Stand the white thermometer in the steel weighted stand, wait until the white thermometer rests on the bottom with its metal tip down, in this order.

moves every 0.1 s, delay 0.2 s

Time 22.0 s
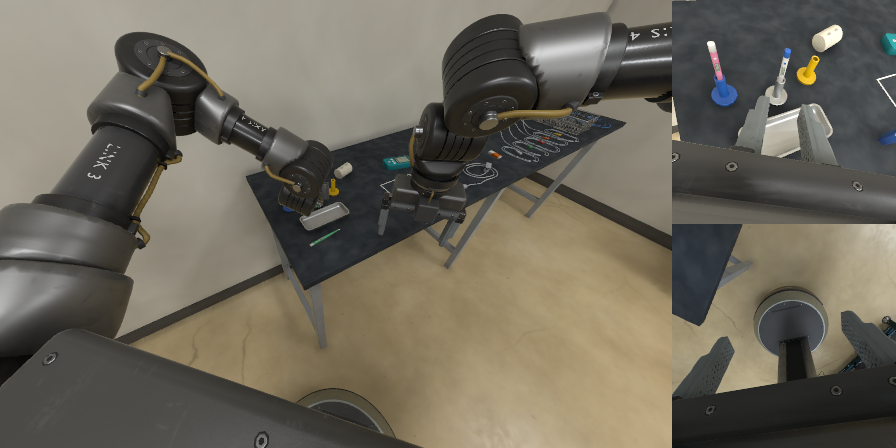C547 R540590324500600500597500474110e593507295 L483609387501557582600499500030e439527342

hold
hold
hold
hold
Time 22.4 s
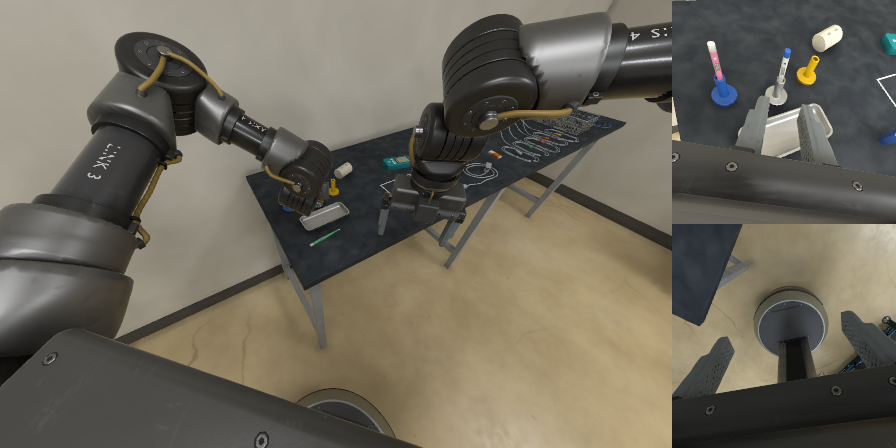C547 R540590324500600500597500474110e593507295 L483609387501557582600499500030e439527342

hold
hold
hold
hold
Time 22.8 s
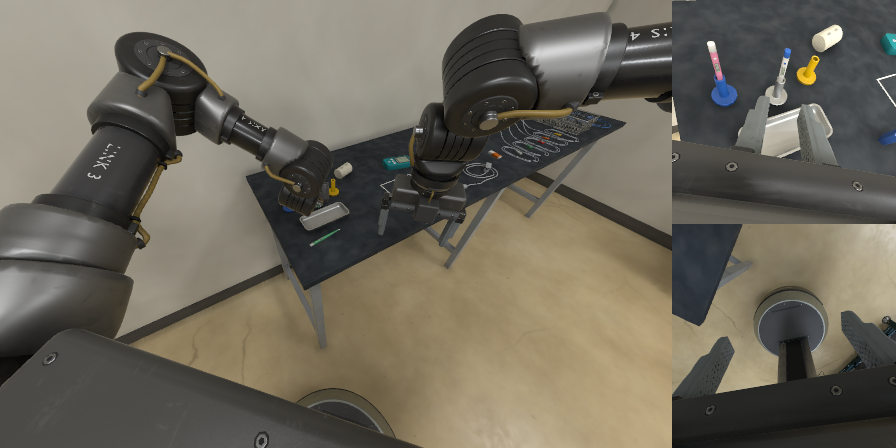C547 R540590324500600500597500474110e593507295 L483609387501557582600499500030e439527342

done
